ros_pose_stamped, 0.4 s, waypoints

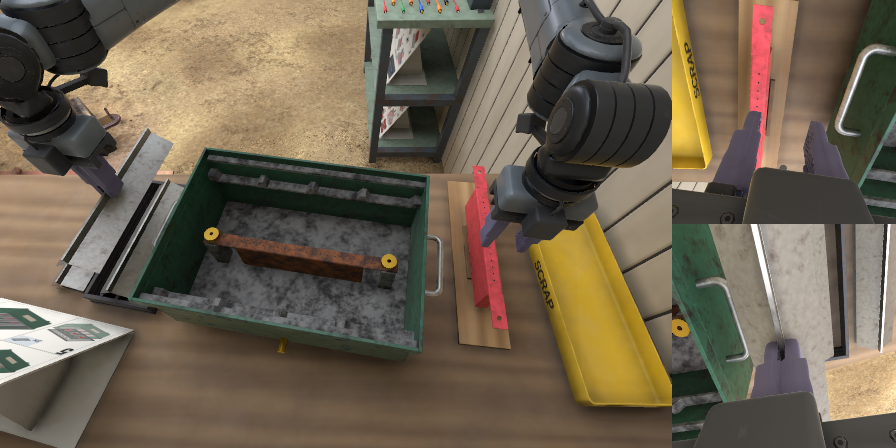R 272 -359 229, 0 1 -100, -8 -100 -1, 4. L 308 236 218, 0 0 -100, -8 -100 0, 38. Base. Camera 558 24 640, -51 -6 -86, -9 100 -1
right_pose: {position: {x: 0.2721, y: -0.3585, z: 0.2285}, orientation: {x: -0.999, y: 0.042, z: 0.000, w: 0.003}}
right_gripper: {position: 0.0036}
left_pose: {position: {x: 0.3082, y: 0.2356, z: 0.2182}, orientation: {x: -0.999, y: 0.042, z: 0.001, w: 0.000}}
left_gripper: {position: 0.0381}
base: {forward: 0.0000, left: 0.0000, turn_left: 0.000}

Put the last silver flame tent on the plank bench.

right_pose: {position: {x: 0.2615, y: -0.3968, z: 0.1539}, orientation: {x: -0.999, y: 0.042, z: -0.001, w: 0.000}}
right_gripper: {position: 0.0000}
left_pose: {position: {x: 0.3083, y: 0.2355, z: 0.2181}, orientation: {x: -0.999, y: 0.042, z: 0.002, w: 0.000}}
